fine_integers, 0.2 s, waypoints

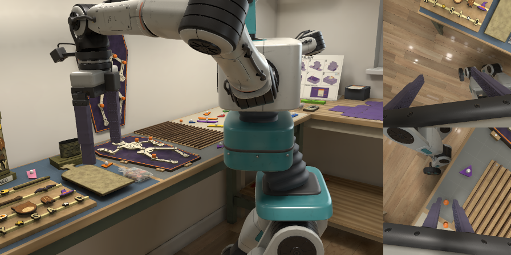R 131 -448 42, 3 20 -98, 99 -12 1, 30. L 360 362 237, 0 0 -100, 0 -100 0, 128. Base. Camera 31 1057 478, 19 -95 -27, -98 -18 -4
13117,-44767,4201,-22476,-19897,-2374,3000,36011,36246,23711,31414,27,4,12800,0,0,0

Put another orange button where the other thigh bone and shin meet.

13071,-44859,3883,-22479,-19899,-2286,3000,36060,36182,23775,31416,24,8,12800,6,-2,-4
